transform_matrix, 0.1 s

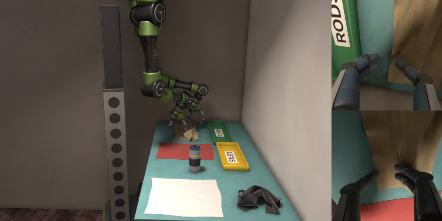R 290 8 828, 12 -4 -99, 96 -25 12, 35, tips 0 -27 145, 12 25 147, -12 25 146. L 444 110 851, 15 -4 -99, -96 25 -16, 34, tips 0 26 145, 12 -25 147, -12 -25 147. Base. Camera -136 -1674 1491, 19 94 -28, 98 -20 -1
right matrix: 0.253 0.960 0.118 0.290 0.967 -0.250 -0.036 0.008 -0.005 0.123 -0.992 0.828; gripper: 0.035; thumb: 0.000 -0.027 0.145; index: 0.012 0.025 0.147; middle: -0.012 0.025 0.146
left matrix: -0.253 -0.955 0.152 0.444 -0.967 0.250 -0.039 0.110 -0.001 -0.157 -0.988 0.851; gripper: 0.034; thumb: 0.000 0.026 0.145; index: 0.012 -0.025 0.147; middle: -0.012 -0.025 0.147
base: 0.000 0.000 0.000

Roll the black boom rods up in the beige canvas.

right matrix: 0.253 0.960 0.118 0.289 0.968 -0.251 -0.033 0.008 -0.002 0.123 -0.992 0.826; thumb: 0.000 -0.026 0.145; index: 0.012 0.025 0.146; middle: -0.012 0.026 0.147
left matrix: -0.253 -0.955 0.154 0.446 -0.967 0.250 -0.041 0.109 0.000 -0.160 -0.987 0.849; thumb: 0.000 0.026 0.146; index: 0.012 -0.024 0.147; middle: -0.012 -0.025 0.146
